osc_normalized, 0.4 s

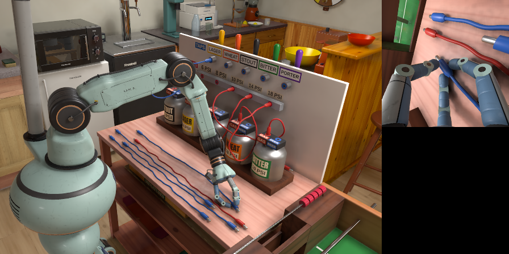R 430 -329 16, -18 -76 -63, 14 61 -78, 21, tips 0 -20 147, 16 6 145, -17 6 145. Base. Camera -305 -945 844, 57 67 -47, 78 -63 3

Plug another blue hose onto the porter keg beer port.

[0.000, 0.000, 0.000, 0.000, 0.000, 0.000, 0.79, 0.000, 0.029, -0.003, -0.024, -0.013, 0.000, 0.031, -0.014, -0.003, 0.000, 0.000, 0.000]
